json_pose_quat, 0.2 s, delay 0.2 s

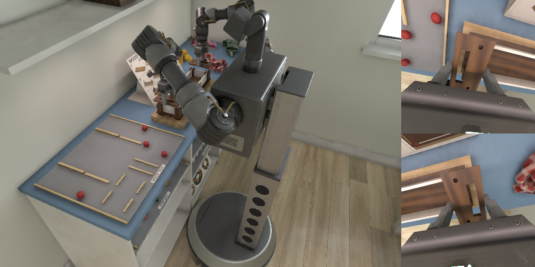R 499 -521 154, -1 0 -100, 7 -100 0, 69. L 471 -84 154, 0 0 -100, 7 -100 0, 69. Base. Camera -162 877 948, 31 -67 -67, -90 -44 3
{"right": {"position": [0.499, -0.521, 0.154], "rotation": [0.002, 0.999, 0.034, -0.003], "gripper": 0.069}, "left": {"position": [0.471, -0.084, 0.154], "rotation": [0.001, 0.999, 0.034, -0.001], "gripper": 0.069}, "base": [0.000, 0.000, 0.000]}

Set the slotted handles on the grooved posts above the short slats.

{"right": {"position": [0.499, -0.519, 0.144], "gripper": 0.059}, "left": {"position": [0.471, -0.081, 0.144], "rotation": [0.001, 0.999, 0.035, -0.001], "gripper": 0.059}}
